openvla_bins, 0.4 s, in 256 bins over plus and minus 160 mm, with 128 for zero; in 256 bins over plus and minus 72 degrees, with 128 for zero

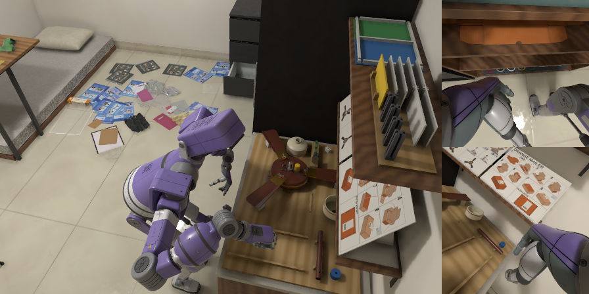R 158 346 1235, 22 68 70, 97 -18 -14, 20, tips 15 22 124, 15 71 125, 6 43 74, -10 40 66. L -18 255 2095, -69 70 16, -67 -54 -51, 81, tips 15 12 123, 18 -105 124, 5 -63 112, -12 -71 118. Base. Camera 2181, -1 -71 -71

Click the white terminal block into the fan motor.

128 128 128 128 128 128 52 128 128 128 128 128 128 128 128 128 128 128 128 128 128 128 128 128 128 192 128 128 128 127 128 128 128 132 113 129 135 103 128 128 128
